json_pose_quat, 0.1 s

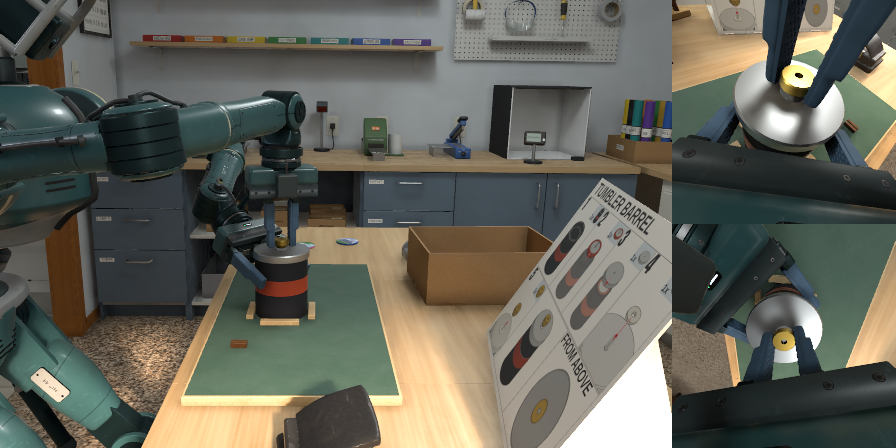R 482 -58 144, -1 0 -100, 95 30 -1, 24. L 482 -58 85, 65 -62 -43, -69 -72 -2, 88. Base. Camera 547 -1036 408, 2 97 -24, 100 -2 1
{"right": {"position": [0.482, -0.058, 0.144], "rotation": [0.003, -0.593, -0.805, 0.002], "gripper": 0.024}, "left": {"position": [0.482, -0.058, 0.085], "rotation": [0.193, 0.782, -0.321, 0.497], "gripper": 0.088}, "base": [0.000, 0.000, 0.000]}

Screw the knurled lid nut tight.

{"right": {"position": [0.483, -0.058, 0.144], "rotation": [0.001, -0.724, -0.690, 0.004], "gripper": 0.021}, "left": {"rotation": [0.193, 0.782, -0.322, 0.498], "gripper": 0.080}}
